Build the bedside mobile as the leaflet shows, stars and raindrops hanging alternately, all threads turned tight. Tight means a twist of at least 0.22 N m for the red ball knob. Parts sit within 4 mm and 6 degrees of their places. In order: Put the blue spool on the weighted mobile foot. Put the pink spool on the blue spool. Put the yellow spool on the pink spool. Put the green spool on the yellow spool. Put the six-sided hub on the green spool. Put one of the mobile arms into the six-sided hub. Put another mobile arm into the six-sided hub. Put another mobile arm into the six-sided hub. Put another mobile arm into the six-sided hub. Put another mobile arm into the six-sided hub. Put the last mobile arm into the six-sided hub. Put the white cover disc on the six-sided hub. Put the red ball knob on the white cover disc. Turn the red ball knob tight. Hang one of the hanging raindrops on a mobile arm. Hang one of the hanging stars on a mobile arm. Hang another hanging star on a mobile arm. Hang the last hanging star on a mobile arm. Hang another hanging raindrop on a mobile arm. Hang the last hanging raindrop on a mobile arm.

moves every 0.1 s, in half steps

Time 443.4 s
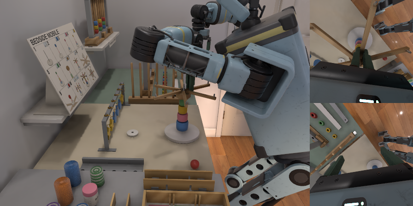C525 R555582588500600500588500453110e624539620 L536603510501600500547500412011e491538448

L500502497500506500500
hold
hold
hold
L498502499500500500510
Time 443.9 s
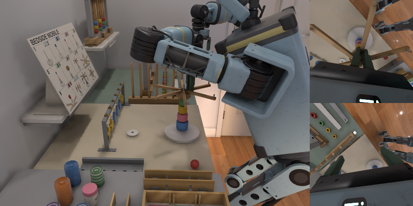C525 R555582588500600500588500452110e624539620 L536603510501600500545500411011e491538448

L498502499500500500508
hold
hold
L502488501
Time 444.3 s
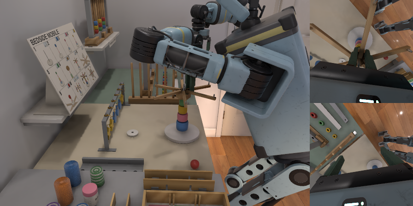C525 R555582588500600500588500453110e624539620 L536603510501600500545500411021e490538448

L500468500
L490456499
L474458496497496500500
L448468492494490500540
